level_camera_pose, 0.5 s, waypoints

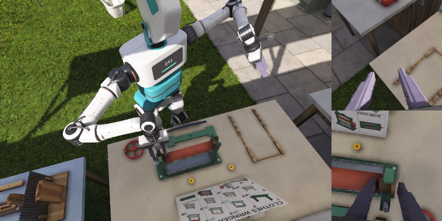R -106 806 248, 7 97 -25, -97 0 -24, 46. L 486 670 660, 58 79 -20, -32 0 -95, 49. Base. Camera 1017, -8 84 54, 100 9 0
R474702312507597475403500476046 L621668415558579480468500405049 B500500500

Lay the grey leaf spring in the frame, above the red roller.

R473689314509597477405501469046 L621667415
